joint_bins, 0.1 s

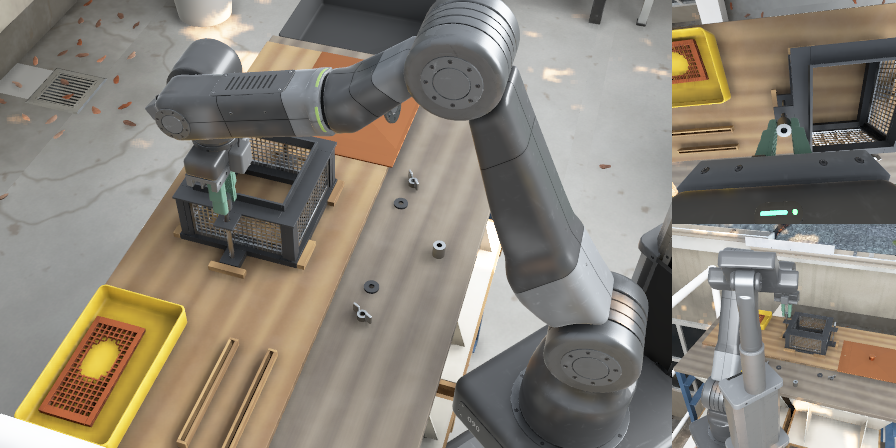R joints 52 36 71 0 73 0, 341 -471 1002, 0 0 -100, -79 -61 0, 19. Torso joints 418. Camera 689 357 1894, -37 -57 -73, -83 55 -1

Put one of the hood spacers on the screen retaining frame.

128 130 130 128 125 128 0 128
